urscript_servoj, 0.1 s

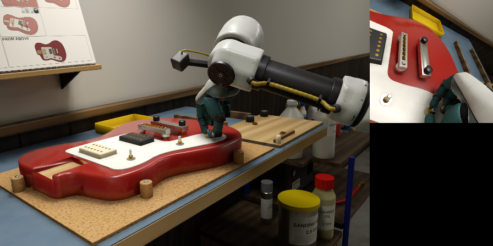R joints 19 0 90 -29 -86 51, 504 -317 51, 0 0 -100, 57 -82 0, 3, tips 18 34 106, 18 59 109, 6 45 70, -10 42 62, -22 41 56. Torso joints 441. Base. Camera 343 369 258, 29 -93 -24, -96 -29 -4
servoj([0.3295, 0.0073, 1.5674, -0.5128, -1.4983, 0.8888])
rq_move(246)
set_thumb([0.018, 0.034, 0.106])
set_index([0.018, 0.059, 0.109])
set_middle([0.006, 0.045, 0.070])
set_ring([-0.010, 0.042, 0.062])
set_little([-0.022, 0.041, 0.056])
set_torso([0.441])
set_base([0.000, 0.000, 0.0000])

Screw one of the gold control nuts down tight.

servoj([0.3313, 0.0067, 1.5639, -0.5136, -1.4973, 0.8897])
rq_move(234)
set_thumb([0.018, 0.031, 0.106])
set_index([0.018, 0.062, 0.108])
set_little([-0.021, 0.041, 0.055])
